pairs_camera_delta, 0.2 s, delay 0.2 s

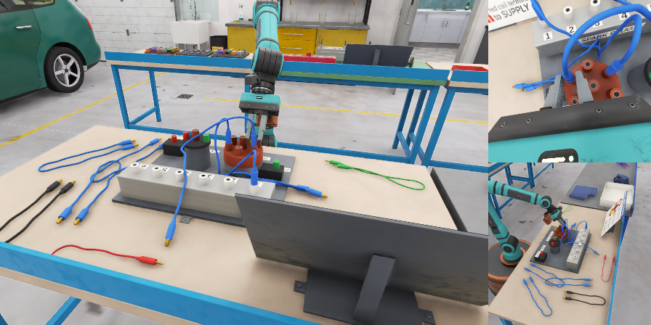R 30 -75 829, -17 97 -15, -96 -13 24, 22. Base. Camera 485, 0 -87 -50

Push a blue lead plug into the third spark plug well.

position x=+4 y=-26 z=+4 rotation rx=+0.1 ry=+0.0 rz=+0.0
